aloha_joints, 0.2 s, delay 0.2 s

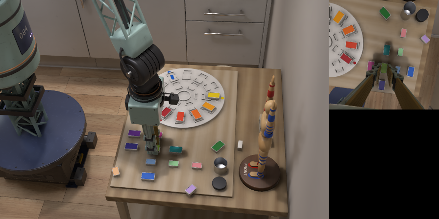R joints 32 55 103 0 22 -32, 685 -416 39, 0 0 -100, 0 -100 0, 23. Torso joints 155. Camera 903 -1215 1129, -14 65 -75, 99 14 -6
[0.565, 0.964, 1.794, -0.008, 0.387, -0.558, 0.13, 0.155]

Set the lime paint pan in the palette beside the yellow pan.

[0.564, 0.942, 1.799, -0.007, 0.402, -0.558, 0.10, 0.155]
